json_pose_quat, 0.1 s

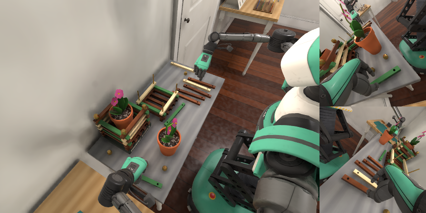R 485 -219 855, 0 0 -100, -14 99 0, 12, tips 15 28 124, 15 66 126, 6 44 74, -10 40 66, -21 39 59. L 410 414 842, -1 0 -100, -25 97 1, 11, tips 15 -29 124, 15 -65 125, 6 -43 74, -10 -40 66, -21 -39 60. Base. Camera 242 513 1514, 37 -49 -79, -80 -60 0
{"right": {"position": [0.485, -0.219, 0.855], "rotation": [0.000, 0.071, -0.997, -0.002], "gripper": 0.012, "thumb": [0.015, 0.028, 0.124], "index": [0.015, 0.066, 0.126], "middle": [0.006, 0.044, 0.074], "ring": [-0.010, 0.040, 0.066], "little": [-0.021, 0.039, 0.059]}, "left": {"position": [0.410, 0.414, 0.842], "rotation": [0.003, 0.125, -0.992, -0.002], "gripper": 0.011, "thumb": [0.015, -0.029, 0.124], "index": [0.015, -0.065, 0.125], "middle": [0.006, -0.043, 0.074], "ring": [-0.010, -0.040, 0.066], "little": [-0.021, -0.039, 0.060]}, "base": [0.000, 0.000, 0.000]}

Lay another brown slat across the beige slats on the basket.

{"right": {"position": [0.482, -0.224, 0.844], "rotation": [0.001, 0.074, -0.997, 0.000], "index": [0.015, 0.065, 0.126]}, "left": {"position": [0.409, 0.414, 0.841], "thumb": [0.015, -0.028, 0.125], "middle": [0.006, -0.044, 0.074], "little": [-0.021, -0.039, 0.059]}}
